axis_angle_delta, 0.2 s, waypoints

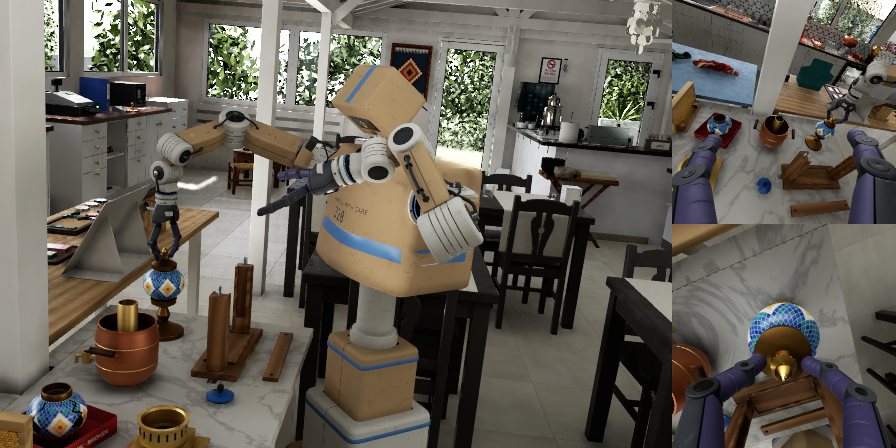R 431 -449 240, 0 0 -100, -85 -52 0, 35, tips 0 -26 146, 0 25 146. L 377 121 531, 58 -71 -40, -61 -71 35, 126, tips 0 75 146, 0 -74 147. Base. Camera 977 1363 792, -51 -83 -22, -86 50 8

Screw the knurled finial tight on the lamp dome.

right position: 0.0 0.0 0.0; rotation: 0.00 0.00 1.00 28.0; gripper: 3.6; thumb: 0.0 0.0 0.0; index: 0.0 0.0 0.0
left position: 0.0 0.1 0.0; rotation: -0.17 -0.98 -0.08 0.1
base: 0.0 -0.1 0.0
